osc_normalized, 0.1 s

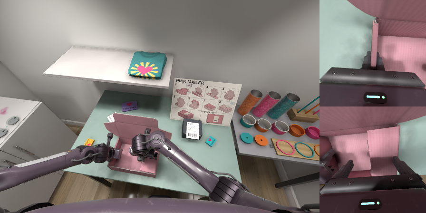R 371 90 103, 13 2 -99, -14 -99 -4, 110. L 419 266 22, 39 -6 -92, -16 -99 -1, 10. Base. Camera 126 2 836, 62 1 -78, 2 -100 0

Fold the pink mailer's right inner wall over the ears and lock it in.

[0.006, 0.031, -0.050, -0.040, -0.053, -0.004, -0.49, 0.000, 0.000, 0.000, 0.000, 0.000, 0.000, 0.84, 0.000, 0.000, 0.000]
